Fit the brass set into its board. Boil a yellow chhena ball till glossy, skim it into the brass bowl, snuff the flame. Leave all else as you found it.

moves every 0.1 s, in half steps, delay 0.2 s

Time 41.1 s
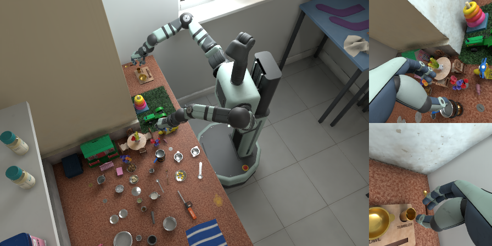C560 R417864572500600500407500537019t513523605i520556605m505555605r492534556e500790587 L469834433500600500598500482041t512487605i520433606m505434606r492466556e551755402

R504498516 B497502507
R504500513500502500500 B498502505
R504498507 B499501503
hold
hold
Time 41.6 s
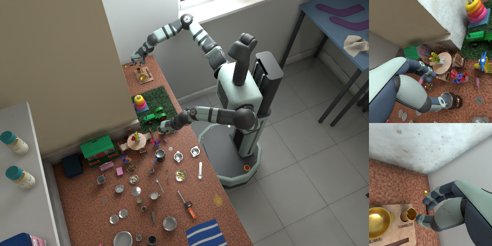C560 R418864572500600500407500537019t513523605i520556605m505555605r492534556e500791585 L472834429500600500599500484041t512487605i520433606m505434606r492466556e556755400

R503498500
hold
hold
hold
R497500503501508501500 L507498493500508500500
R492502509503518503500 L513498487500518500500
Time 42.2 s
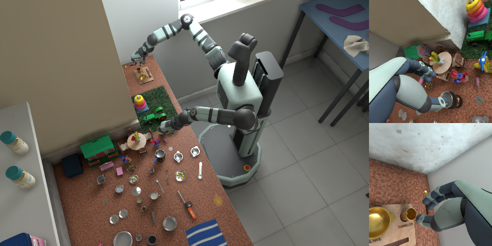C560 R418864572500600500407500537019t513523605i520556605m505555605r492534556e501791586 L472834429500600500599500484041t512487605i520433606m505434606r492466556e556755400

R487504513503526503500 L518500482500526500500
R483506514504532504500 L523500477500534500500
R482508518504536504500 L525500474500536500500
R482508518504536504500 L524498473500538500500
R482506518504536504500 L524498476500538500500
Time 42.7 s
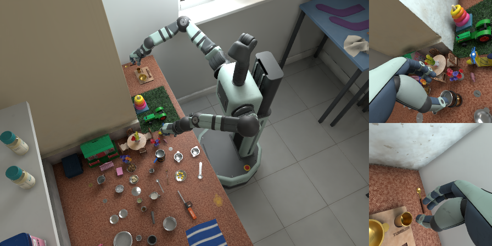C560 R414866575498600502417497556019t513523605i520556605m505555605r492534556e495790580 L476834425500600500593500463041t512487605i520433606m505434606r492466556e560758394

R482506518504536504500 L524498476500536500500
R482508518506536506500 L524498476500536500500
R482508518507534504500 L524498476500538500500
R482506518506534503500 L524500476500538500500
R482508518504534504500 L524500476501538499500
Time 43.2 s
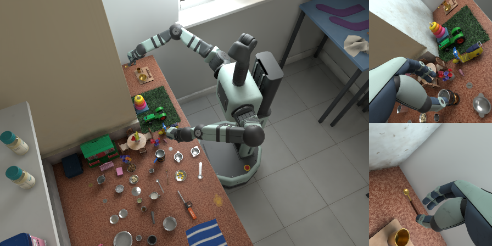C560 R408868581496600507441492580019t513523605i520556605m505555605r492534556e485793568 L482834419500600500574500433041t512487605i520433606m505434606r492466556e565763385

R483518520504530504500 L523498477501534499500
R483528523503524503500 L521498479500530500500
R487534524 L517498486500522500500
R493536521501502501500 L510500493500514500500
R499522513501500501500
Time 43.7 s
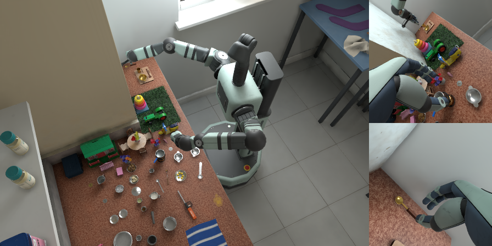C560 R402874586496599511464488593019t513523605i520556605m505555605r492534556e476805553 L488834412500600500549501413041t512487605i520433606m505434606r492466556e567765382

hold
R501502507m500504501 L501498501499500499500
Rm500505501
hold
Rm501506501
